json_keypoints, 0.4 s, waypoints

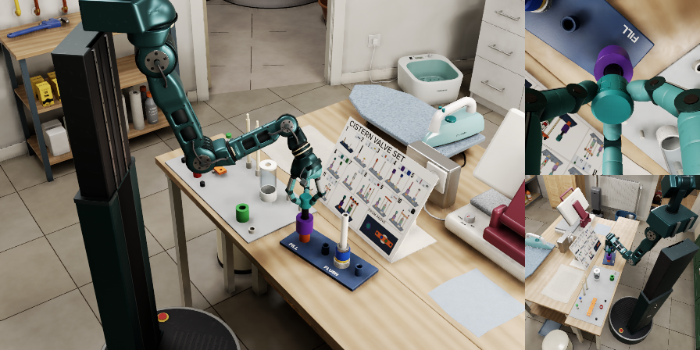R 473 80 177, 1 -2 -100, -88 48 -2, 30, tips 0 -24 151, 20 12 151, -20 11 151. Base. Camera 621 -1556 1431, -14 80 -58, 99 16 -1
{"arm": {"points": [471.9, 82.7, 296.5, 494.9, 68.4, 177.0, 451.0, 92.5, 176.1], "thumb": [0.0, -23.6, 150.8], "index": [20.4, 11.8, 150.7], "middle": [-19.8, 11.4, 150.5]}, "base": [0.0, 0.0, 0.000]}

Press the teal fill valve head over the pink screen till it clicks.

{"arm": {"points": [472.0, 83.4, 294.5, 496.1, 68.4, 174.8, 449.2, 94.1, 174.1], "thumb": [0.0, -25.9, 150.3], "index": [21.6, 11.9, 151.0], "middle": [-21.7, 13.0, 150.1]}}
